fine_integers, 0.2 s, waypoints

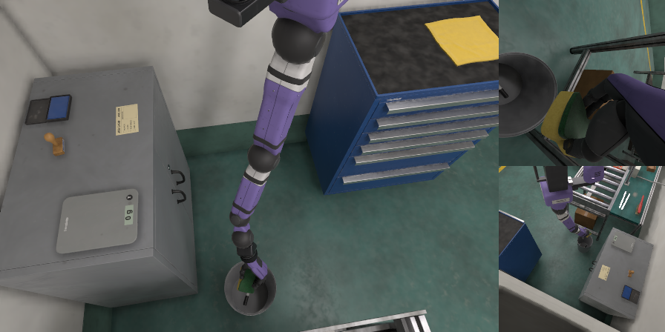R 362 161 492, 59 -1 -80, -40 86 -31, 42, tips 15 13 123, 21 71 123, 4 69 124, -12 62 119, -28 64 108. Camera 519 278 1762, -38 -30 -87, -63 78 0
36231,16099,49178,-6587,24320,-2296,4215,1474,1323,12291,2112,7137,12341,429,6940,12357,-1247,6197,11946,-2772,6388,10782

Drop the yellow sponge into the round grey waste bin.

36311,16158,46979,-6607,24297,-2285,2672,1499,2079,12189,2091,6627,12290,440,6696,12223,-1249,6193,11947,-2767,6385,10783
